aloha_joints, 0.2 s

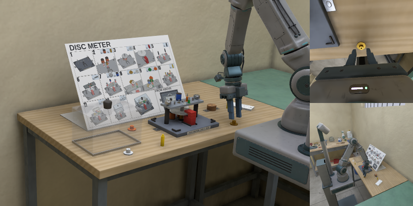R joints -23 32 -31 133 26 34 -28, 373 -24 39, -21 -1 -98, 0 -100 1, 31. Torso joints 557. Base. Camera -737 1322 631, 73 -61 -31, -63 -78 5
[-0.407, 0.551, -0.537, 2.325, 0.448, 0.596, -0.491, 0.28, 0.557, 0.000, 0.000, 0.000]

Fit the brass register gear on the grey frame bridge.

[-0.365, 0.579, -0.497, 2.323, 0.483, 0.561, -0.530, 0.28, 0.557, 0.000, 0.000, 0.000]
